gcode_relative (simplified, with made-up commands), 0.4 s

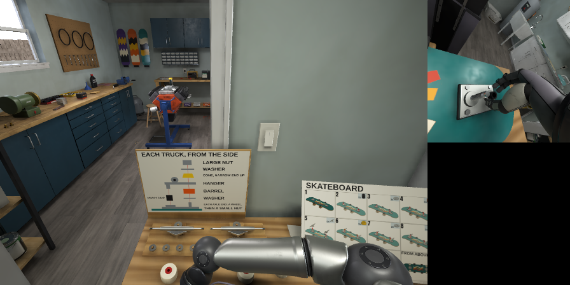R 347 70 94, 1 0 -100, -71 71 -1, 25, tips 13 20 105, 20 58 105, 5 59 106, -8 34 55. Base. Head 0 25. Camera 143 -1 674, 90 0 -43, 0 -100 0

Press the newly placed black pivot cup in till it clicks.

G91 G1 X1.6 Y0.4 Z7.7 A0.0 B0.0 C0.0 S25.6
